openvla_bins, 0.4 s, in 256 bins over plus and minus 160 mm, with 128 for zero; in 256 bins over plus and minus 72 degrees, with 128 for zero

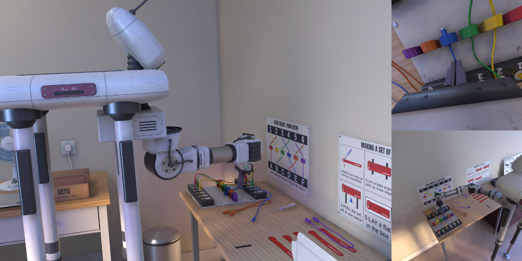R 209 266 1873, -14 98 13, -16 -15 98, 2. Base. Camera 608, -5 -99 -16

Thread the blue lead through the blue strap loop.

109 137 125 129 129 122 0 128 128 128
